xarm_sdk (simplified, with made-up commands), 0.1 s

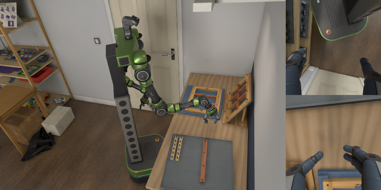R 587 -307 859, -1 0 -100, -91 41 0, 48, tips 0 -33 145, 12 32 146, -12 32 147. L 91 219 683, 7 -3 -100, -92 39 -7, 126, tips 0 75 145, 12 -74 147, -12 -74 147. Base. Camera 4 -1541 2205, 3 80 -60, 98 -14 -13
right.set_servo_cartesian([587.0, -307.2, 858.8, 179.7, -0.4, -114.3])
right.set_gripper_position(323)
right.move_thumb(0.0, -33.0, 145.5)
right.move_index(11.5, 32.1, 146.2)
right.move_middle(-11.5, 31.9, 146.8)
left.set_servo_cartesian([91.5, 218.7, 683.0, -175.8, -0.3, -112.9])
left.set_gripper_position(850)
left.move_thumb(0.0, 75.2, 145.4)
left.move_index(11.5, -74.1, 146.5)
left.move_middle(-11.5, -74.1, 146.5)
base.move(0.0, 0.0, 0.0)

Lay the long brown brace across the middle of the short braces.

right.set_servo_cartesian([585.2, -310.6, 858.7, 179.7, -0.2, -114.3])
right.set_gripper_position(324)
right.move_thumb(0.0, -32.2, 145.6)
right.move_index(11.5, 31.5, 146.2)
right.move_middle(-11.5, 31.4, 146.7)
left.set_servo_cartesian([90.4, 216.6, 684.0, -175.8, -0.1, -112.9])
base.move(-18.7, -32.8, -0.1)
